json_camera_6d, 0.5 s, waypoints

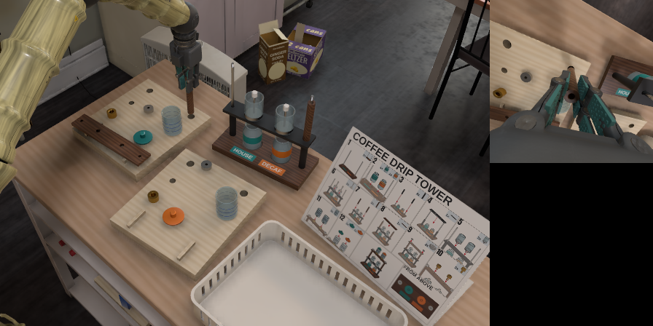R -172 -247 1629, -1 66 75, 82 43 -37, 17. Base. Camera 2089, 2 -67 -75
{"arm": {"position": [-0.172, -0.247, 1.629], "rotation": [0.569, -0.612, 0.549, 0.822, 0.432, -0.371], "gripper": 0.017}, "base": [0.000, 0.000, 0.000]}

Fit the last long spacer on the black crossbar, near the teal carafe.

{"arm": {"position": [-0.100, -0.336, 1.478], "rotation": [0.548, -0.621, 0.561, 0.836, 0.415, -0.358], "gripper": 0.010}, "base": [0.000, 0.000, 0.000]}
